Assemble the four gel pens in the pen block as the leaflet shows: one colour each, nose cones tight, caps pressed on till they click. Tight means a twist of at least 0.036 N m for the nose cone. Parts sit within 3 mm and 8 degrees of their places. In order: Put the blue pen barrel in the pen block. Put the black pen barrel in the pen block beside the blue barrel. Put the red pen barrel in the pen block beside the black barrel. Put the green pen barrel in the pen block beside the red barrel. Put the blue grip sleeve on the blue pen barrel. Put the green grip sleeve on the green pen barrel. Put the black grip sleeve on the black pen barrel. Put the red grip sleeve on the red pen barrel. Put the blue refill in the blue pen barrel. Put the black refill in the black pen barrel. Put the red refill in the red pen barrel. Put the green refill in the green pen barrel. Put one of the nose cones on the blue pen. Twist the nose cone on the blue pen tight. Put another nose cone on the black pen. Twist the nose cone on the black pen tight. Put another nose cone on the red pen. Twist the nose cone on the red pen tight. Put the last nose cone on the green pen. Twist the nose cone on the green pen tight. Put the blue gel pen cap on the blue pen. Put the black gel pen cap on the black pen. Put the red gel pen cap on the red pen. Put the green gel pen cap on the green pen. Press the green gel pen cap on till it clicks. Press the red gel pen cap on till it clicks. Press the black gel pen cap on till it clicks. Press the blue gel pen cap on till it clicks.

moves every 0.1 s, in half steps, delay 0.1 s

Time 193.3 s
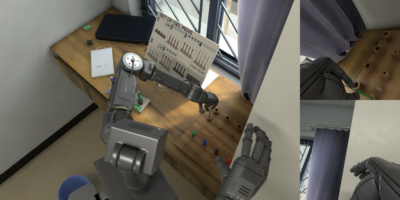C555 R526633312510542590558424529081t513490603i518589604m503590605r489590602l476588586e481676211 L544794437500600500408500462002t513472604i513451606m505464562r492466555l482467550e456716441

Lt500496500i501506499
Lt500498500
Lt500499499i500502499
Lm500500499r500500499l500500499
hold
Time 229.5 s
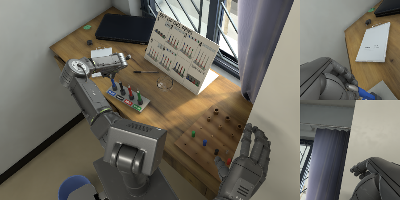C555 R525633312510542590558424529081t513490603i518589604m503590605r489590602l476588586e481676211 L420791494500600500585500447006t512470605i521451606m505451606r492466554l482467549e406706427

L500498500
L500498500
hold
hold
L500498500500522500500
L500498500500548500500
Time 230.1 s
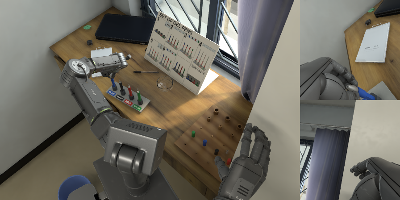C555 R525633312510542590558424529081t513490603i518589604m503590605r489590602l476588586e481676211 L420791494500600500584500446007t512471605i520451606m505451605r492466552l482467547e406706427

L499498498500582500500
L501498496500606500500
L501500496500622500500
L501500496500624500500
L501498496500616500500
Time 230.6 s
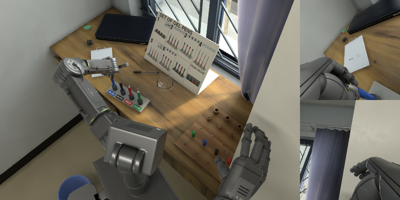C555 R525633312510542590558424529081t513490603i518589604m503590605r489590602l476588586e481676211 L420791495500600500535500406006t513471605i520451606m505451605r492466552l482467547e401697421

L499498496502602499500
L500498500502594499500
L501498502502602499500
L503498501500614500500
L502500499500624500500
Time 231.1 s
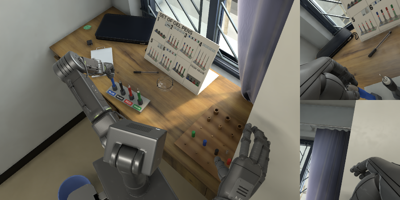C555 R525633312510542590558424529081t513490603i518589604m503590605r489590602l476588586e481676211 L419791495499600501460501408007t513471605i520451606m505451605r492466552l482467547e411692426

L501500497498628501500
L499500496498628501500t499495498m501500500r500499499l500499499
L499500496498620501500t499496499i500502499m501500500
L497500497498574501500t500499500i500501500m499500500r500501500l501500500
L497500497498516501500t500501500i500499500m499500500r500501501l500501501
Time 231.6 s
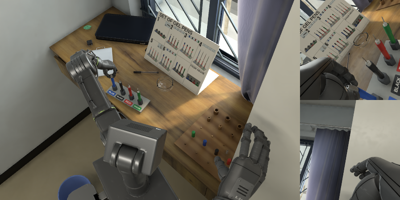C555 R525633312510542590558424529081t513490603i518589604m503590605r489590602l476588586e481676211 L420791495500600501403500474007t513471605i520451606m506451605r492465551l482466547e414709432

L501498497500450500500t500501500i500498500m499499500
L503498497502404499500t500502500i500498500m500498500
L501498496502378499500t500503500i500497500m500497500
L498498494499370498500t501505500i500494500m500494500
L498498494497380499500r500500501l501500501
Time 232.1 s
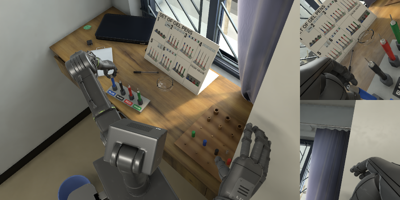C555 R525633312510542590558424529081t513490603i518589604m503590605r489590602l476588586e481676211 L420791495500600501425501434013t513475605i520448606m505449605r492466552l482467548e413695429

L498498494498394501500t500502500m501497500r500500502
L498500494498402501500l500500501
L500500494498396501500r500500502l500500501e414534451
L502500493498382501500i499501500l500500501
L503498497501372502500l500500501
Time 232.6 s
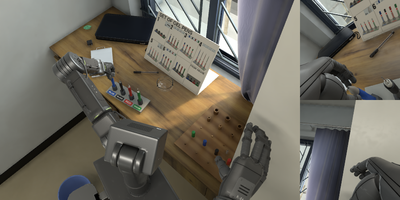C555 R525633313510542590558424529081t513490603i518589604m503590605r489590602l476588586e481676211 L420791494501600500486500401021t513477605i520444606m505445605r492467554l482467549e403694422

L503496503501368502500t500495500i500505500m500503500
L506496504501366502500t500493500i500507500m500505500
L505496502501372502500t500493500i500507500m500505500
L502498499501408504500t500493499i500507499m500506499
L499498498501450504500i500507499m500506499
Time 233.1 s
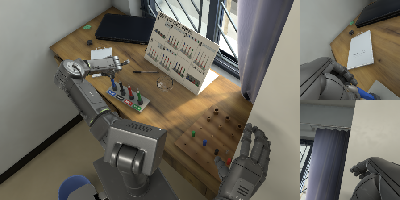C555 R525633313510542590558424529081t513490603i518589604m503590605r489590602l476588586e481676211 L420791494501600500577499436009t513471605i520451606m506449606r492467555l482467550e404706426

L499498498i500502499m500502499
Lt500494498i499502499r500500499l501499499
Li499501499r500500498l501499498
Lt501494498m499503499
L500498500500504500500r500500498
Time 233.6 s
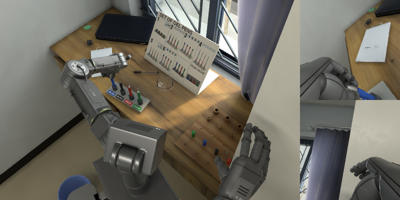C555 R525633312510542590558424529081t513490603i518589604m503590605r489590602l476588586e481676211 L420791494500600500585500447007t512470605i520453606m506449606r492466554l482467548e405707427

L500498500500524500500
L499498498500548500500
L499498498500580500500
L499498498500606500500
L499498496500622500500r500499499l500500499
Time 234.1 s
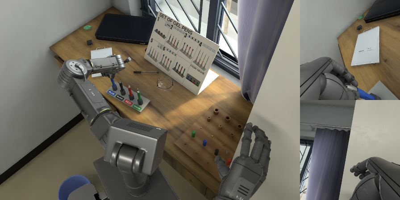C555 R525633313510542590558424529081t513490603i518589604m503590605r489590602l476588586e481676211 L420791495500600500571500429006t513470605i520452605m505450606r492467553l483467548e403704425

L501498496500624500500
L501498496500610500500
L501498497502594499500
L498496501502580499500
L501496502502582499500e575466541
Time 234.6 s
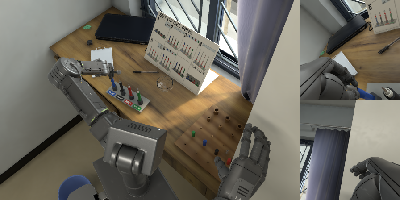C555 R525633312510542590558424529081t513490603i518589604m503590605r489590602l476588586e481676211 L420791494499600500492500400006t514470605i520453605m505450606r492466552l482466547e403694421

L501496502502598499500t499495499
L502498499500616500500
L501500497497626499500
L499500496498628501500t498494498m500501499
L499500498498630501500
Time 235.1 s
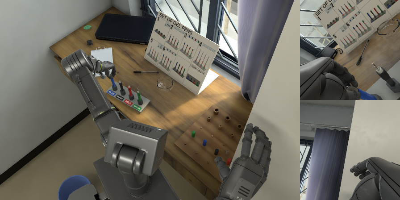C555 R525633312510542590558424529081t513490603i518589604m503590605r489590602l476588586e481676211 L420791495500600501425501434006t514471605i520453605m505451605r492466552l482466547e413698430

L497500497498604501500t499497499i500501500
L497500497498552501500t500499500i500501500m500501500
L499500498498490501500t500501500i500499500m500499500
L502498499500432500500t500502500i500498499m500498500
L501496497502392499500t500502500i500497500m500497500
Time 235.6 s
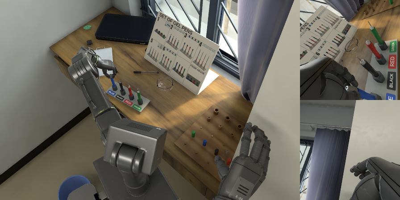C555 R525633313510542590558424529081t513490603i518589604m503590605r489590602l476588586e481676211 L420791495500600500404500473009t514473605i520453605m505450605r492466552l482466547e413706432

L499496496500372500500t500502500i500497500m500497500
L498498494500374500500t499506499i500493500m500494500r500500501l500500501
L498500494498388501500t499504499m500496500r500500502
L498500494498402501500t499502499l500500501
L498500494498408501500r500500502l500500501e429512456
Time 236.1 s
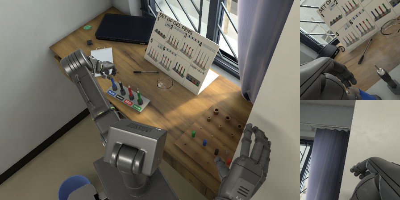C555 R525633312510542590558424529081t513490603i518589604m503590605r489590602l476588586e481676211 L420791495501600501450501413020t513478605i520446605m505444605r492466553l482467547e412692427

L500500494498396501500l500500501e418540455
L502498495498382501500t500499500l500500501
L504496499501372502500r500500501l500500501
L504496501501368504500t500497500i500503500m500503500l500501501
L503496503501366504500t500496500i500504500m500504500
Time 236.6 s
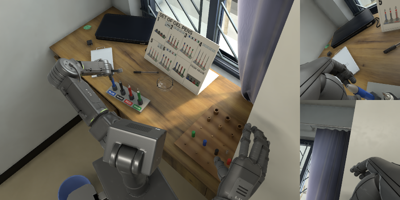C555 R525633312510542590558424529081t513490603i518589604m503590605r489590602l476588586e481676211 L419791494501600499535499406020t513477604i520444605m505444605r492466555l482467549e400700422

L503498503501380502500t500496500i500504500m500504500
L503498501501418502500t500496500i500504500m500504500
L502498499501458502500t500496500i500504500m500504500
L499498498t499496500i500504500m500505500
Lt499496500i500504500m500505500
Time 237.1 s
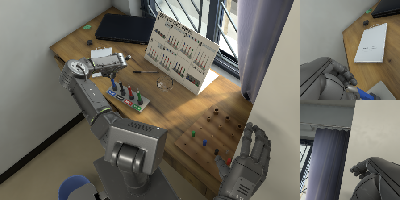C555 R525633313510542590558424529081t513490603i518589604m503590605r489590602l476588586e481676211 L420791494501600500584499446008t513472604i520451605m505450605r492466555l482467550e405707427

Lt500501500i500505500m500499500
Li500505500
L502500499500508500500t500494498i499501499m500503498
L502500499500528500500t500492498r500500498l501499499
L499498498500554500500t500494499i499500499l501499498
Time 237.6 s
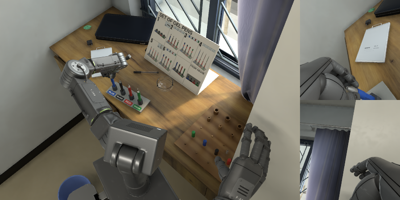C555 R525633312510542590558424529081t513490603i518589604m503590605r489590602l476588586e481676211 L420791494500600500584500445006t512472605i520454605m505451605r492466555l482467550e405707427

L499498498501586502500r499500497
L499498496500608500500l500500498
L501498496500622500500
L499498496500622500500
L499498496502608499500
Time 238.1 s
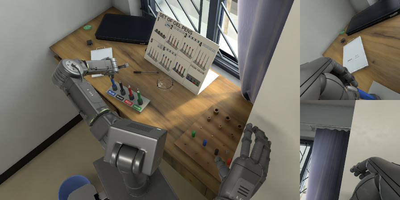C555 R525633312510542590558424529081t513490603i518589604m503590605r489590602l476588586e481676211 L420791494500600500532500405006t513471605i520453605m505451605r491466552l482467547e400698421

L499498496502588499500
L500496500502574499500
L501496502502578499500e575468541
L501498502502596499500
L502498499500614500500
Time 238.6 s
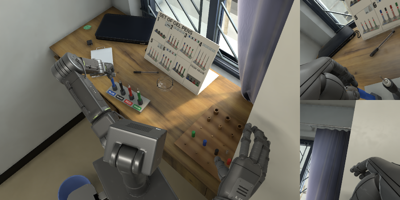C555 R525633312510542590558424529081t513490603i518589604m503590605r489590602l476588586e481676211 L419791494500600501475501403006t513471605i520453605m505451605r491466552l482467547e407692423

L501498497498626501500
L499500496498630501500
L499500498498630501500
L497500497498604501500t499497499i500501500m500501500
L497500497498552501500t500499500i500501500m500500501
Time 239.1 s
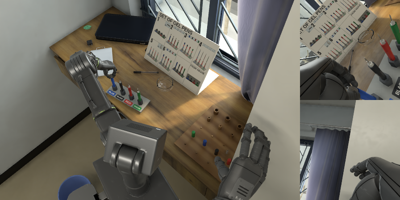C555 R525633312510542590558424529081t513490603i518589604m503590605r489590602l476588586e481676211 L420791495500600501409501458006t514472605i520453605m505452605r491466552l482467547e414703431

L499498496500488500500t500501500i500499500m500499500
L501498497500430500500t500502500i500498500m500498500
L501498497500392500500t500503500i500497500m500497499
L499498498500372500500t500503500i500497500m500497500
L496498495500374500500t499504500i500494500m500495500r500500501l500500501
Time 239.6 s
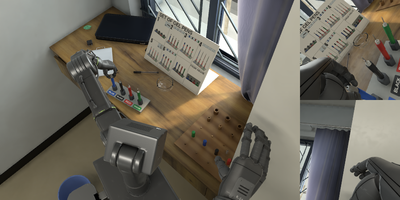C555 R525633312510542590558424529081t513490603i518589604m503590605r489590602l476588586e481676211 L420791495501600500417501444012t514474605i520451605m505449605r491466552l482467547e413697430

L498498494500390500500t499503499r500500502
L498498494498408501500i500496500l500501502
L498500494498416501500r500500502
L500500494496408501500t500499500l500500501e418538455
L504500494498394501500t500499500l501500501
